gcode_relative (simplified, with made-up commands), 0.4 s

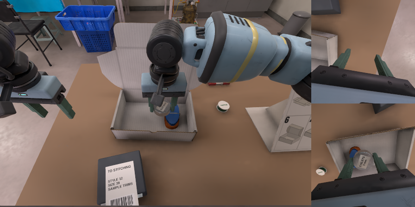R 473 -21 132, -1 0 -100, -3 100 0, 54. L 431 277 161, 1 0 -100, 5 100 0, 70. Base. Head 0 52. Camera 208 0 486, 62 0 -78, 0 -100 0

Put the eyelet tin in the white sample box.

T1 G91 G1 X44.7 Y30.5 Z-2.4 A0.1 B-0.3 C-3.8 S44.0
